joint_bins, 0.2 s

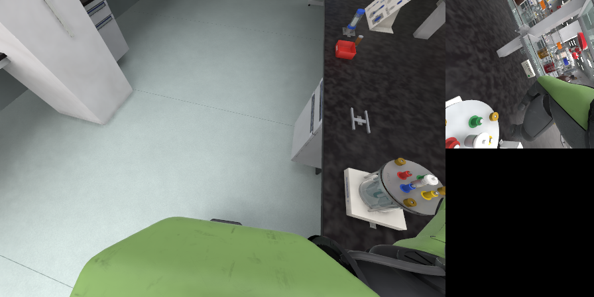R joints 37 56 69 -108 37, 399 -672 1171, -42 -6 -91, 14 -99 0, 17, tips 15 24 124, 15 70 125, 7 44 74, -10 41 66. Torso joints 851. Base. Camera 115 8 1589, 48 6 -87, 13 -99 0

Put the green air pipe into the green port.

done
